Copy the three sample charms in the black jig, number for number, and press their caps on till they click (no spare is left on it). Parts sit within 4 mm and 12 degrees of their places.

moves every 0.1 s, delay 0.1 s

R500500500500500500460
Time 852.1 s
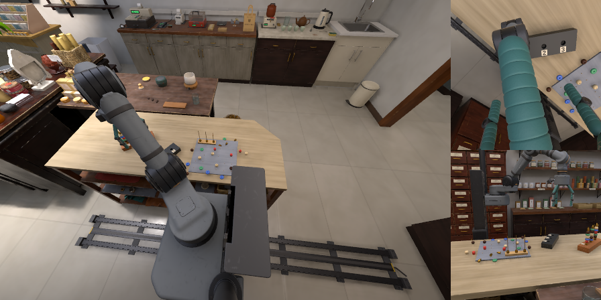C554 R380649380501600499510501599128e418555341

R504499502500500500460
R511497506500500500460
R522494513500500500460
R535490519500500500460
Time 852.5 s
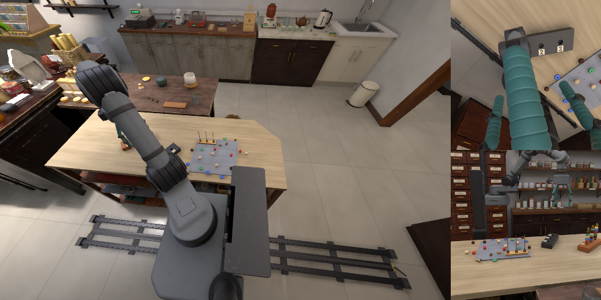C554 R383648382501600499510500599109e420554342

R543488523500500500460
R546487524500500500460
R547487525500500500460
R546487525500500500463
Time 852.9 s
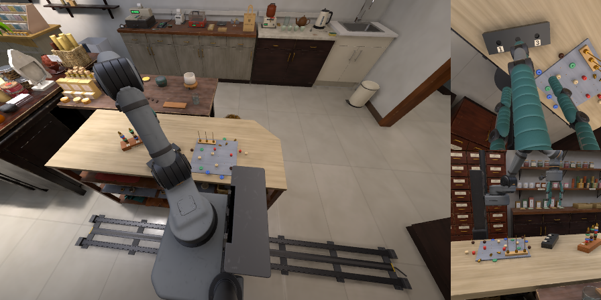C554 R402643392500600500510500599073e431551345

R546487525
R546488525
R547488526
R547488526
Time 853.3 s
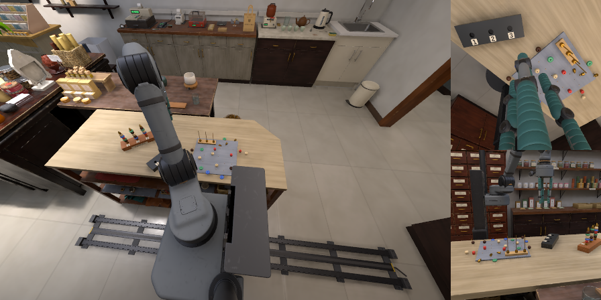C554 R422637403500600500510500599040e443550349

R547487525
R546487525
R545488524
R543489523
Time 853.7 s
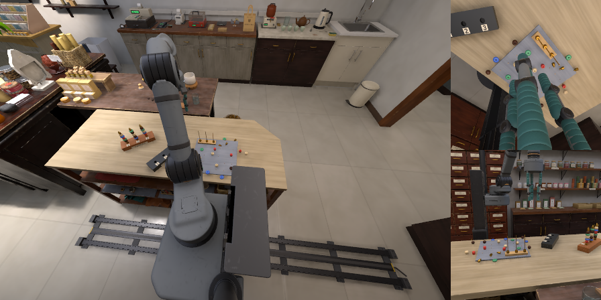C554 R443632414500600499510501599040e454552356

R535491519
R524494513
R512497507501500499500
hold
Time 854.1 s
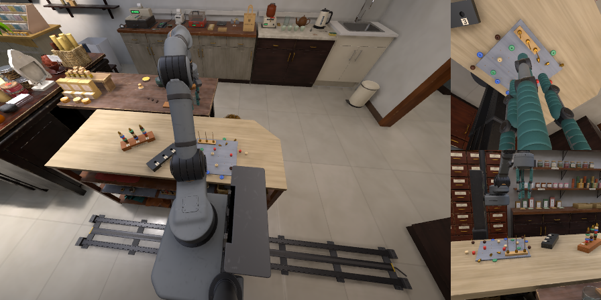C554 R456628421499600499510501599040e462556363

R500499501
hold
hold
R500502500
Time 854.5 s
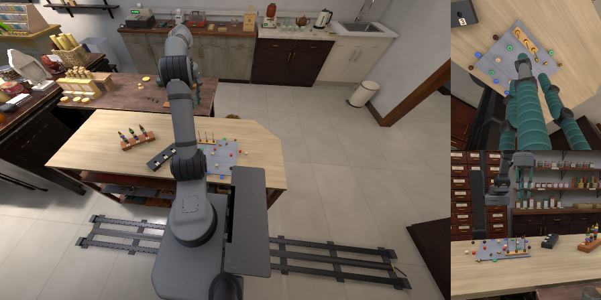C554 R457628422500600500510500599040e463557363

R500506499e501506500
R500511499e501512500
R500516500e501518500
R499521500e500521500
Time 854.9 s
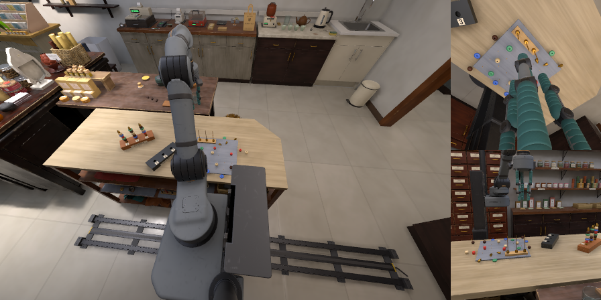C554 R457628422500600500510500599040e463555363

R499526500e500522500
R500528500e500521500
R500524500e500521500
R500521500e500521500
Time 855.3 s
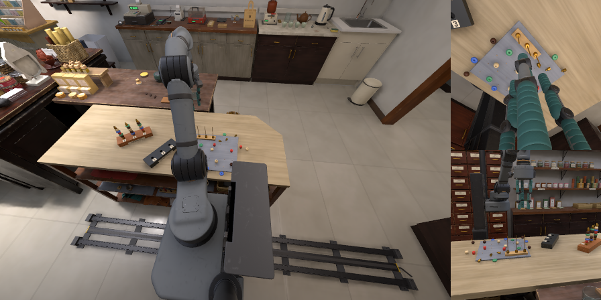C554 R457630422500600500510500599040e463555363

R500520500e500521500
R500521500e500521500
R500521500e500521500
R500521500e500521500
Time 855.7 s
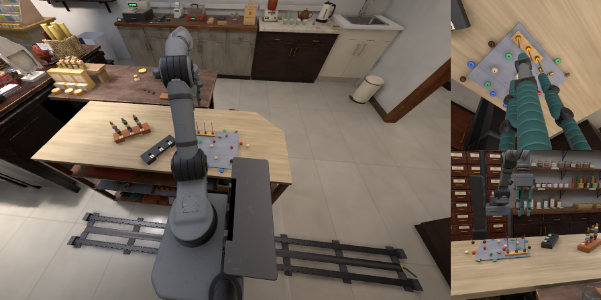C554 R457630422500600500510500599040e463555363

R500520500e500521500
R500520500e500521500
R500520500e500521500
R500520500e500521500
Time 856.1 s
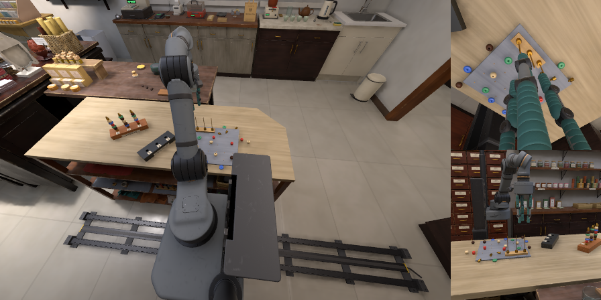C554 R457629422500600500510500599040e463555363

R500521500e500521500
R500521500e500521500
R500521500e500521500
R500518500e500521500
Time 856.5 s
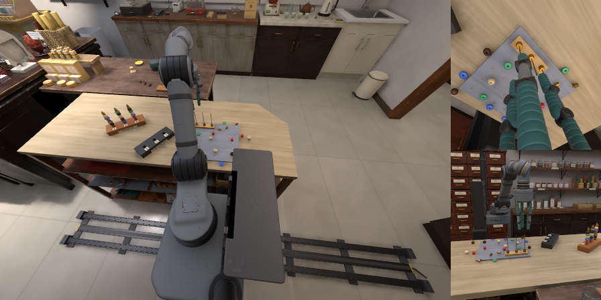C554 R457629422500600500510500599040e463555363

R500513500e500520500
R500507500e500512500
hold
R500501500
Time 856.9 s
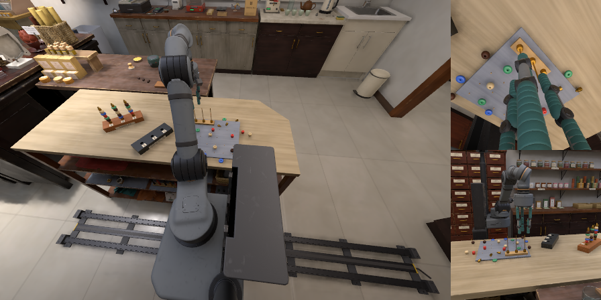C554 R457627422500600500510500599040e463556363

hold
hold
hold
R498506499500500500492
R496513499500500500486
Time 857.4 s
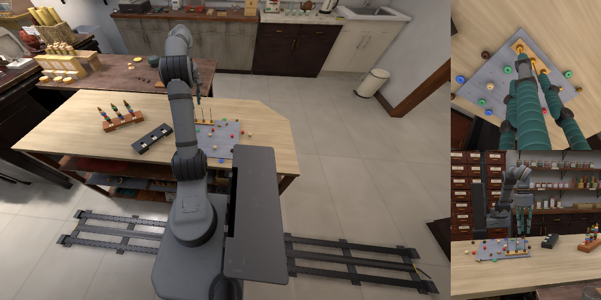C554 R457628422500600500510500599040e463556363

R496524500
R496535500
R498541500
R499541500
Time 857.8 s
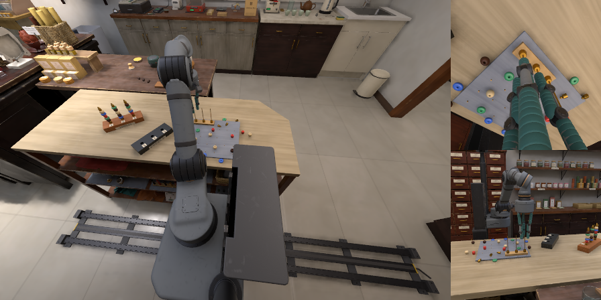C554 R455638421500600500510500599026e462557363

R500535500
R500527500
R500516500
R500507500
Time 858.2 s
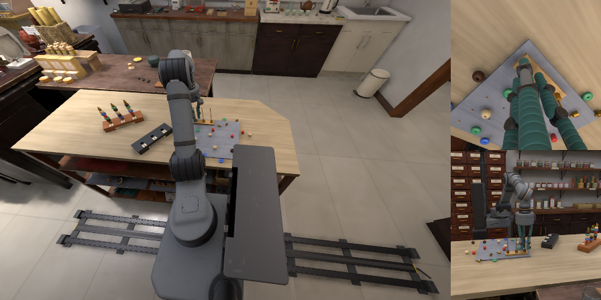C554 R455654421500600500510500599026e461560366

R500502500
R500501500
hold
R500500500500500500482
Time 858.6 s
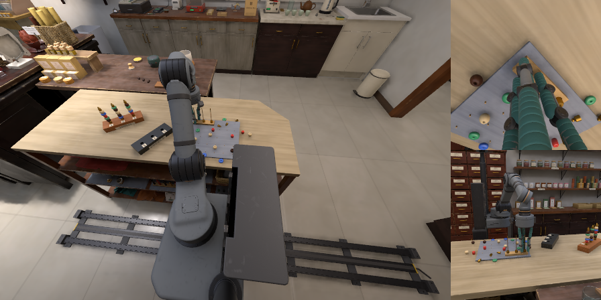C554 R455656421500600500510500599026e461560367

hold
hold
hold
hold
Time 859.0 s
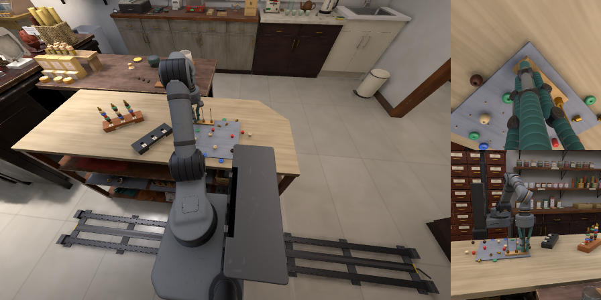C554 R455656421500600500510500599016e461560367

hold
hold
R500498500
R500493500
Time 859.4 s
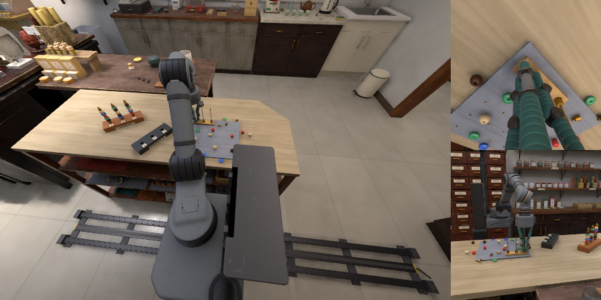C554 R455656421500600500510500599015e461560367

R499485499
R497478497
R488477492
R478480485499500500500
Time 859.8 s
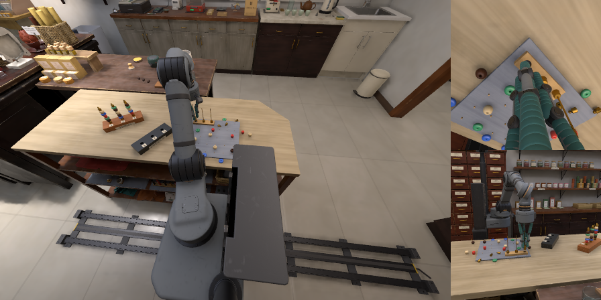C554 R454648420500600500510500599015e461558364

R467488477
R459495472
R456499470
R456499470
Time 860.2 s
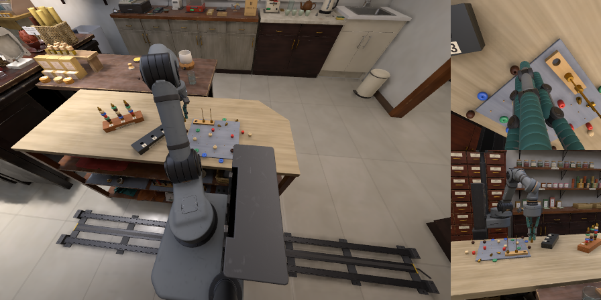C554 R438644410500600500510500599015e454553357

R457498470
R457498470
R456499470
R456499470
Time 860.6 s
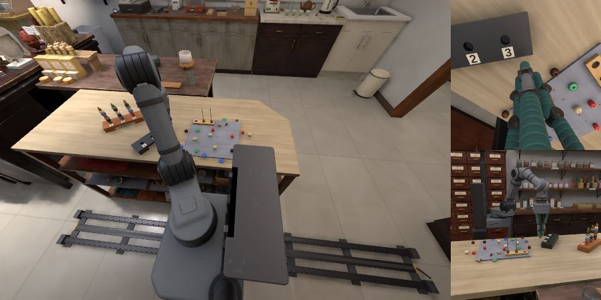C554 R419643397500600500510500599015e443549348

R456499469
R457498470
R457499471499500501500
R460501473
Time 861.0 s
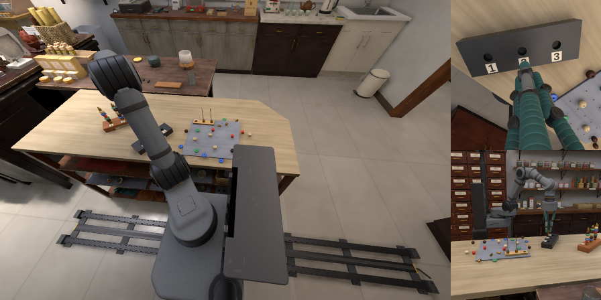C554 R400643384501600500510500599015e433548340

R470505479
R481508486
R491509493500500501500
R497507499
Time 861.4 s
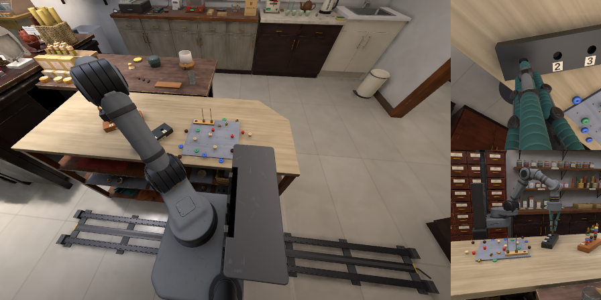C554 R388645376500600499510501599015e425549336

R500504500
hold
hold
hold
R500501501
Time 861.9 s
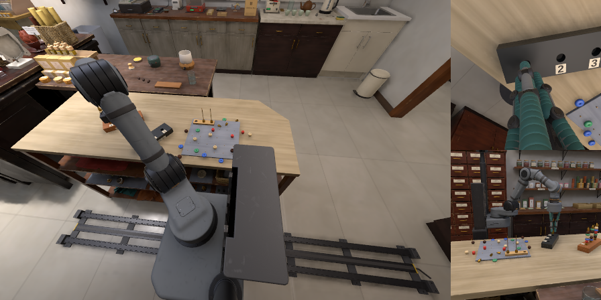C554 R388647375500600500510500599015e424549336

R500503501
R499504501
R499504501
R500505501
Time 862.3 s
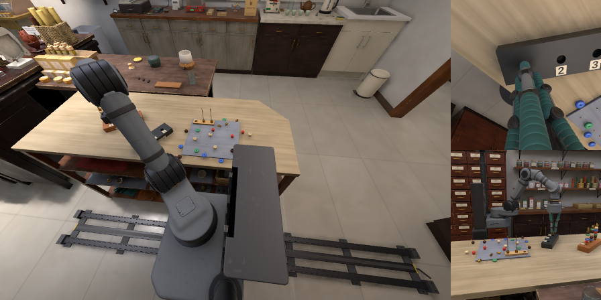C554 R388648376500600499510501599015e424549336

R500505500
R500505500
R500505500
R500505500
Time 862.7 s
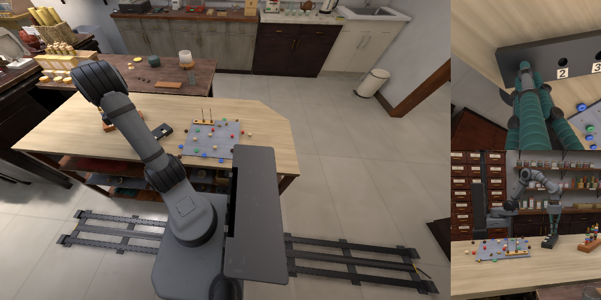C554 R388650376500600500510500599015e423550337

R500505500
R500506500
R500505500
R500503500
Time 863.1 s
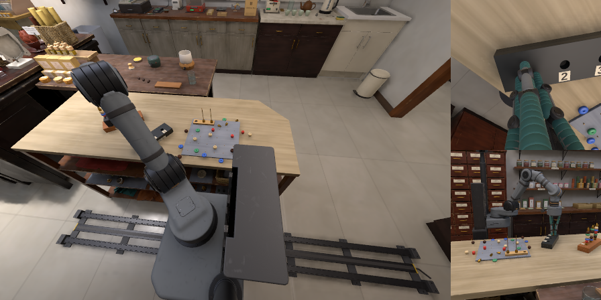C554 R388653376500600499510501599015e423551338

hold
hold
R500500500
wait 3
R500500500500500500513
hold
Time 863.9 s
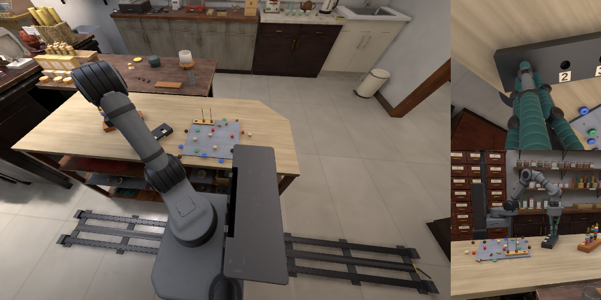C554 R388653376500600500510500599015e423551338

hold
hold
hold
hold
